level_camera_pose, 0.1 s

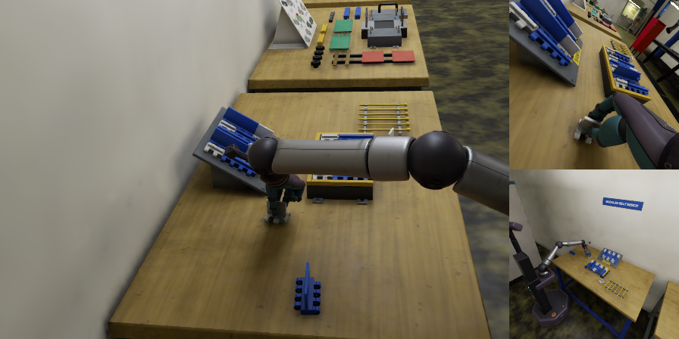R -2 733 1231, -15 98 9, 51 0 86, 1, tips 15 38 124, 25 54 126, 7 55 125, -9 40 59, -21 40 53. Base. Camera 766, -3 45 89, 100 8 0
R499683558485598509551500586001t500500500i500500500m500500500r500500500l500500500 B500500500

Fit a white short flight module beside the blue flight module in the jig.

R501678557484598509551500586000t502514495i498492497m498493496r500501498l500501498
